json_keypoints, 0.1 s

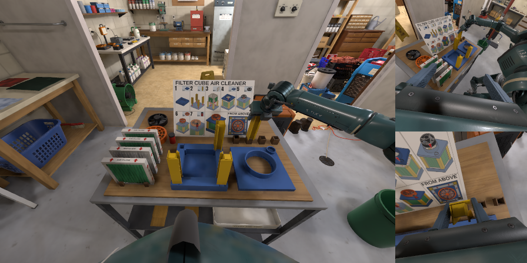R 626 -312 169, 53 -5 -85, -9 -100 0, 47. L 298 340 464, 33 -79 -52, -92 -40 1, 110. Base. Head -4 41. Camera 113 -6 551, 75 -5 -66, -7 -100 0
{"right": {"points": [563.1, -306.5, 270.4, 629.6, -279.1, 168.7, 623.3, -345.4, 168.5]}, "left": {"points": [257.8, 434.0, 526.9, 238.1, 313.8, 465.4, 357.3, 365.5, 463.4]}, "base": [0.0, 0.0, 0.000], "head": [-0.067, 0.720]}

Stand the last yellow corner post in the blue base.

{"right": {"points": [564.1, -306.6, 271.0, 629.0, -286.6, 168.7, 624.1, -337.9, 168.6]}, "base": [-0.1, 0.3, 0.000]}
